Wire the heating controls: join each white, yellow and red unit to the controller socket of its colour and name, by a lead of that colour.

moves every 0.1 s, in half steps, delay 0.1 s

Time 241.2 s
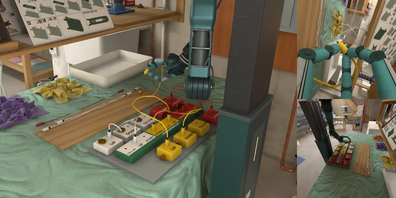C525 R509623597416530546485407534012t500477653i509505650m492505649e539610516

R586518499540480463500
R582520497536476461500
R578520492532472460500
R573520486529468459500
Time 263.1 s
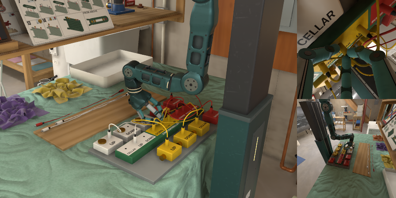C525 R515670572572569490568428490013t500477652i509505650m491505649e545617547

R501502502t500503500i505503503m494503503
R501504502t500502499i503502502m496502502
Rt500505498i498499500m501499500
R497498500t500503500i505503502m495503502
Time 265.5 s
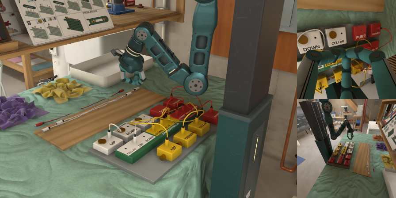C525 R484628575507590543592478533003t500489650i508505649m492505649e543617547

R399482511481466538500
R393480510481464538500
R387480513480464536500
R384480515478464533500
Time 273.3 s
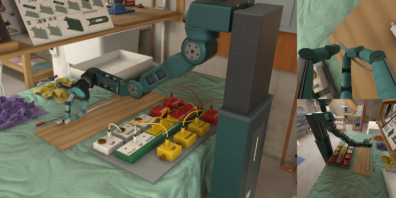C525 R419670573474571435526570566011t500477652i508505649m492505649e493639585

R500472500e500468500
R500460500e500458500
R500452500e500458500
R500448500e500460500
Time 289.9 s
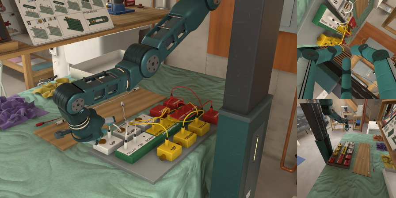C525 R465631488525542587523410536016t500483652i514508652m486508652e498584493

R468514566514460537500t500507497i491495496m509495496
R467512574507454528500t500499501i504502502m497502502
R469508580502452519500t500502499i498499499m502499499
R475502584500448513500t500497502i505503503m495503503
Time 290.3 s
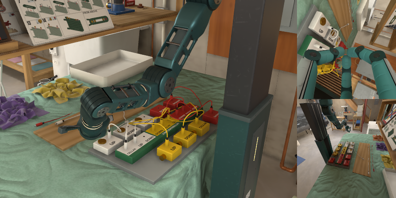C525 R457634502489539592530413540009t500486651i511506651m489506651e512605506

R478496589503444510500
R484486592509442508500
R488480594516442508500
R493476595525446503500
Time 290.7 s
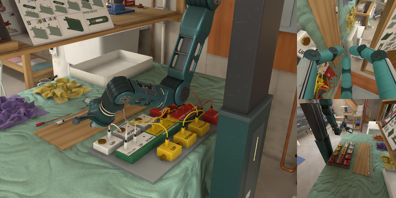C525 R453632521451533581517413546015t500484652i513508652m487508652e528619527

R498476594532450502500
R501474591540456499500
R504474589545460495500
R507474586549466492500
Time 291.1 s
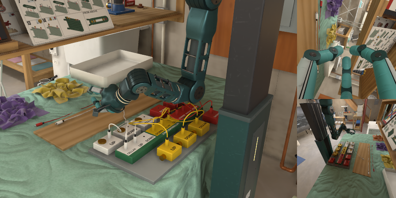C525 R452625542425512565502402521015t500484652i514508653m486508653e544623544

R509476585550472489500
R509476582552478485500
R509478579555482482500
R510482577554486478500
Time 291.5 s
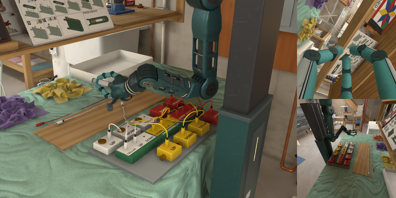C525 R454620557417500555492401488015t500484652i514508653m486508653e557623551

R510484574553490476500
R512486570552494472500
R513490568552496469500
R514498566550498466500
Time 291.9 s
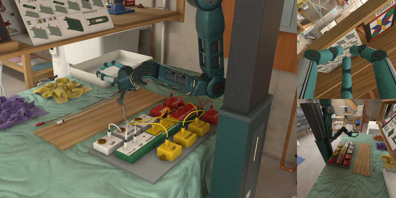C525 R456617572413498549475416452015t500484652i514508653m486508653e564622550

R514502563547500466500
R516510559544500462500
R516516556542502459500
R515522554539502456500
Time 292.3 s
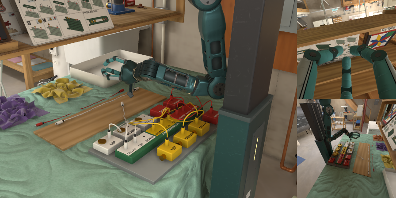C525 R460620586414507550454449427015t500484652i514508653m486508653e566621547

R514526553538502455500
R515534552536502451500
R517538548533502451500
R517546548530502451500
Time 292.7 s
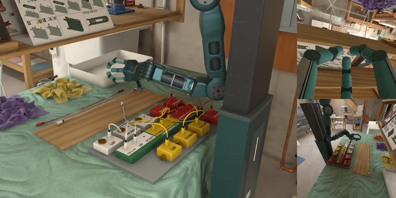C525 R463626596418522553443483420015t500484652i514508653m486508653e565621544

R516550546529502449500
R516554546526502446500
R516558543523502446500
R515560542521500445500
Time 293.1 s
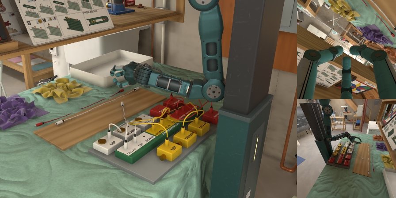C525 R468640607433542561444524421015t500484652i514508653m486508653e561622543

R514562540518500445500
R513562538517498444500
R511564537515498442500
R510564535512496442500
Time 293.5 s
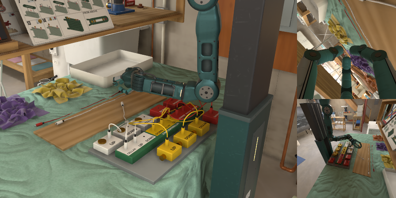C525 R471652614450557565459550424015t500484652i514508653m486508653e555623544

R508562532511496443500
R506562531511496443500
R503560526511494443500
R502556522508492443500
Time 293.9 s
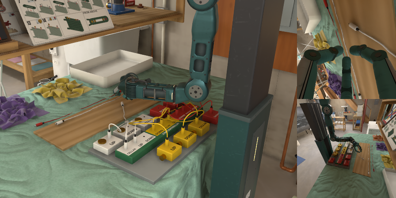C525 R473667621478569569491569428015t500484652i514508653m486508653e546623547

R499550518507490444500
R499532511503492462500
R499514506
R501502502500500497500
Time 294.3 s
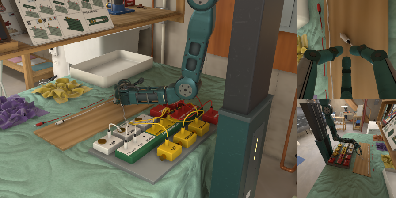C525 R473672623490571570509571430015t500484652i514508653m486508653e539623549

hold
R500500500
R498514514498498501500
R496530534498496501500
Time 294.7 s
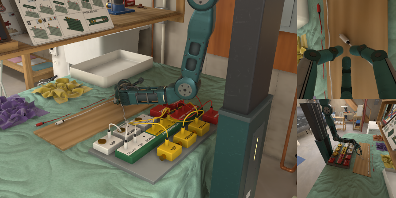C525 R473673624490571570510571430015t500484652i514508653m486508653e538623549

R495538542500496500500
R494536541500496500500
R495532532
R496526521
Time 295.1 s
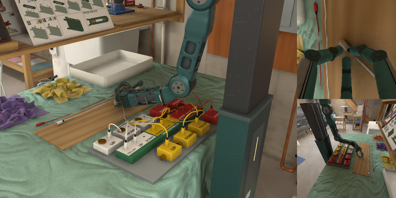C525 R472681633489571569512570430015t500484652i514508653m486508653e533622553

R497516510
hold
hold
Rt500493500i495497500m505497500
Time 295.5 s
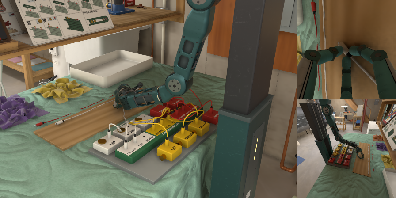C525 R472682634488571570511571430015t500484652i513508652m487508652e531621555

Ri481489488m519489488
Ri482490488m518490488
hold
Rt500499500i487493491m513493491
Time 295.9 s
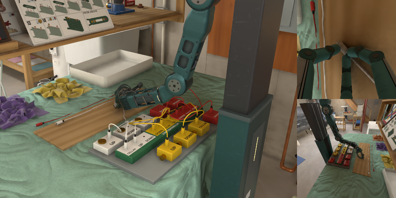C525 R472683634488571569512570430012t500477652i509505650m492505650e531621555

R500498500
Rm513493492
hold
hold
R499472498496510501500
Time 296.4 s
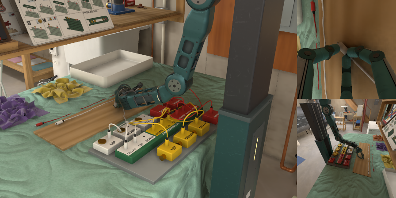C525 R472683634488571569512570430012t500477652i509505650m491505650e531621555

R498442494487522500500
R496428485478532502500
R497434477473540501500
R495448471467544500500
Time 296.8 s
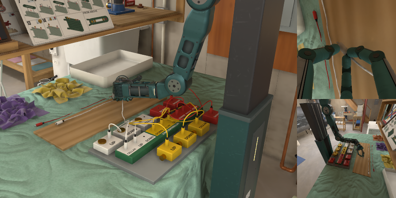C525 R471670631501580561495561421012t500477652i509505650m491505650e528621555

R496464470469544499500
R497480480480528501500
hold
R502500499499502498500
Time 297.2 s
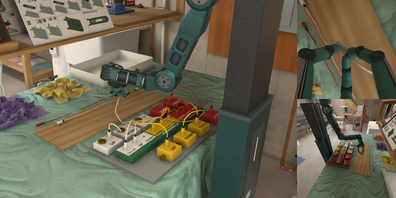C525 R471666626511588547478548415012t500477652i509505650m491505650e521619558

hold
hold
R500500500
R500496500
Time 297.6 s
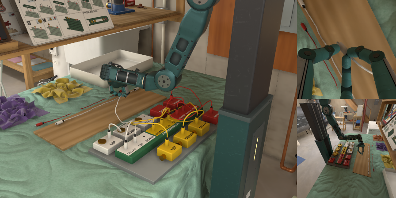C525 R471666626512588547478548415012t500477652i509505650m491505650e520618558

R500490500e500490500
R500490500e500488500
hold
hold
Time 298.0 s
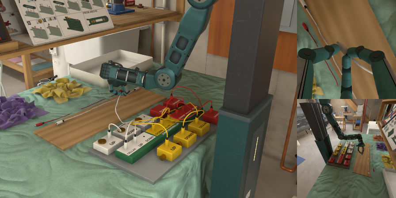C525 R471664626512588547478548415012t500477652i509505650m491505650e520617558

hold
R509486493488508520500
R520474484474514538500
R535468470465514543500
R546470456460514539500
